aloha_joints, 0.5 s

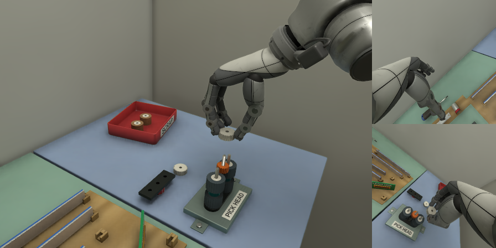R joints 10 55 -28 133 29 -74 42, 525 -292 986, 2 1 -100, 98 21 2, 21, tips 15 32 134, 25 70 136, 6 69 135, -11 63 131. L joints 42 38 -34 119 31 -100 55, 648 183 1101, 0 0 -100, -100 0 0, 104, tips 9 10 133, 25 -112 135, 6 -113 135, -11 -113 131. Torso joints 842. Base. Camera 302 77 1220, 58 -67 -48, -74 -67 5
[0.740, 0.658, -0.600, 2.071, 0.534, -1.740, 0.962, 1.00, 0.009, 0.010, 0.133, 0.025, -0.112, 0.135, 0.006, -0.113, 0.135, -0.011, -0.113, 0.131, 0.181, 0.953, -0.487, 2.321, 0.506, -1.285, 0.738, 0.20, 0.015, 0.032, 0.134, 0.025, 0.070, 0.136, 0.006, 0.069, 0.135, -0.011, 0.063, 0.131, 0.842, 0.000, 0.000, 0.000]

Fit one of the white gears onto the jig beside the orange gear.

[0.740, 0.658, -0.601, 2.070, 0.533, -1.740, 0.962, 1.00, 0.009, 0.010, 0.133, 0.025, -0.112, 0.135, 0.007, -0.113, 0.135, -0.011, -0.113, 0.131, 0.141, 0.926, -0.508, 2.333, 0.441, -1.294, 0.767, 0.06, 0.016, 0.035, 0.133, 0.025, 0.068, 0.135, 0.006, 0.067, 0.135, -0.011, 0.063, 0.131, 0.843, 0.000, 0.000, 0.000]
